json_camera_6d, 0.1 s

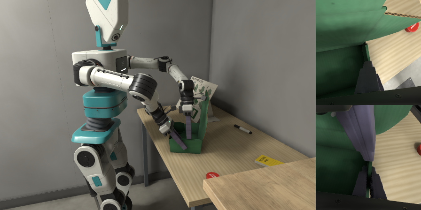R 137 213 1075, 64 76 14, -14 29 -95, 9. L 159 161 1063, 5 100 7, -16 8 -98, 0. Base. Camera 1342, -2 -96 -29
{"right": {"position": [0.137, 0.213, 1.075], "rotation": [0.758, -0.583, -0.292, -0.139, 0.294, -0.946], "gripper": 0.009}, "left": {"position": [0.159, 0.161, 1.063], "rotation": [0.986, -0.041, -0.162, -0.159, 0.078, -0.984], "gripper": 0.000}, "base": [0.000, 0.000, 0.000]}

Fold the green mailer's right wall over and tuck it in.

{"right": {"position": [0.136, 0.224, 1.079], "rotation": [0.771, -0.569, -0.286, -0.139, 0.289, -0.947], "gripper": 0.007}, "left": {"position": [0.161, 0.181, 1.074], "rotation": [0.986, -0.043, -0.162, -0.157, 0.094, -0.983], "gripper": 0.000}, "base": [0.000, 0.000, 0.000]}
